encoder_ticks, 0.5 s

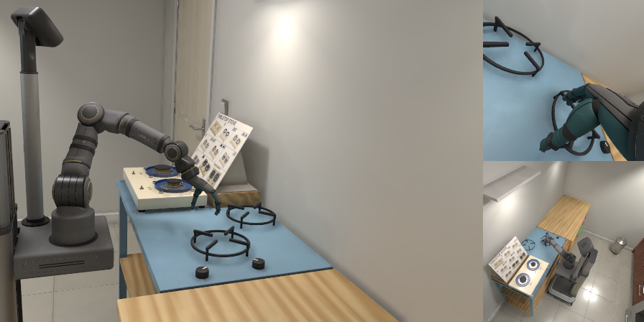R joints -75 38 -96 120 40 33 1, 473 -84 92, 0 0 -100, 78 -63 0, 77, tips 12 -5 104, 18 84 105, 3 84 106. Torso joints 488. Base. Camera 44 -1400 605, 37 90 -24, 93 -37 7
1192,2475,951,3411,2501,2428,2057,77,12,-5,104,18,84,105,3,84,106,488,0,0,2048

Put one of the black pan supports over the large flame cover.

1341,2394,993,3442,2488,2351,1973,77,13,-5,104,18,84,105,3,84,105,488,0,0,2048
